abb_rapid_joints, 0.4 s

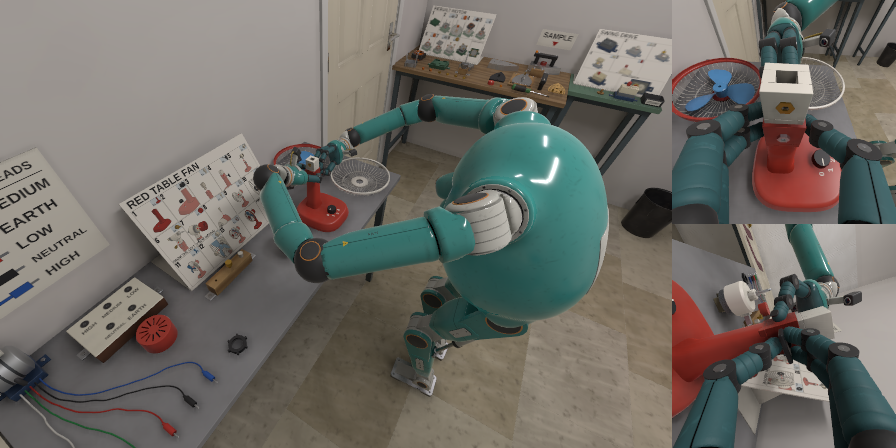R joints 83 47 -81 67 12 54 75, 575 13 170, 0 100 0, 24 0 97, 3, tips 0 -10 145, 12 7 146, -12 13 147. L joints 74 52 -47 78 -55 61 -157, 575 55 174, 0 -88 -48, -100 0 0, 30, tips 0 24 145, 12 -23 146, -12 -23 146. Torso joints 433. Base. Camera 88 746 796, 34 -61 -71, -86 -51 2
T_ROB_R: MoveAbsJ [83.3,46.6,-80.8,67.1,11.6,54.0,75.2], vmax, fine, tool0;
T_ROB_R: g_MoveTo 2.5;
T_ROB_R: Set_thumb [0.0,-9.9,144.9];
T_ROB_R: Set_index [11.5,6.7,146.3];
T_ROB_R: Set_middle [-11.5,12.8,147.3];
T_ROB_L: MoveAbsJ [74.1,52.0,-46.7,78.1,-54.8,60.8,-157.4], vmax, fine, tool0;
T_ROB_L: g_MoveTo 29.7;
T_ROB_L: Set_thumb [0.0,23.5,144.9];
T_ROB_L: Set_index [11.5,-23.4,146.3];
T_ROB_L: Set_middle [-11.5,-23.2,145.9];
Set_torso [433.0];
Set_base [0.0,0.0,0.0];

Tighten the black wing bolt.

T_ROB_R: MoveAbsJ [85.9,47.2,-85.3,67.6,16.1,54.4,84.0], vmax, fine, tool0;
T_ROB_R: g_MoveTo 0.0;
T_ROB_R: Set_thumb [0.0,13.8,130.9];
T_ROB_R: Set_index [11.5,-10.4,138.3];
T_ROB_R: Set_middle [-11.5,-13.2,134.3];
T_ROB_L: MoveAbsJ [74.5,52.1,-46.8,78.2,-55.0,60.9,-157.0], vmax, fine, tool0;
T_ROB_L: g_MoveTo 15.1;
T_ROB_L: Set_thumb [0.0,-2.2,134.0];
T_ROB_L: Set_index [11.5,-5.3,141.2];
T_ROB_L: Set_middle [-11.5,-0.2,136.1];
Set_torso [431.8];
Set_base [0.0,0.1,0.0];
